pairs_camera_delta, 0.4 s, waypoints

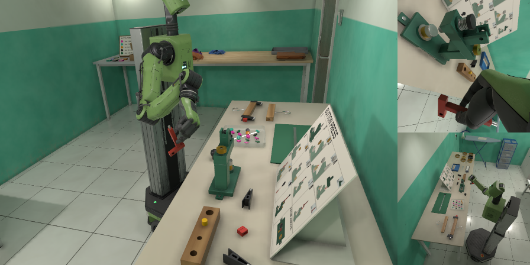R -74 21 960, -60 80 0, 62 47 -63, 2, tips 15 34 124, 16 57 126, 7 45 65, -10 42 58. Base. Camera 574, -6 -91 -41

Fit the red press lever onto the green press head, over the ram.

position x=+99 y=-92 z=-50 rotation rx=-3.7 ry=-22.6 rz=-8.1 grip=-2 thumb thumb_x=-1 thumb_y=+7 thumb_z=-2 index index_x=+1 index_y=-7 index_z=-2 middle middle_x=+0 middle_y=-1 middle_z=+0 ring ring_x=+0 ring_y=+0 ring_z=+0 | base forward=+0 left=+0 turn_left=+0.0
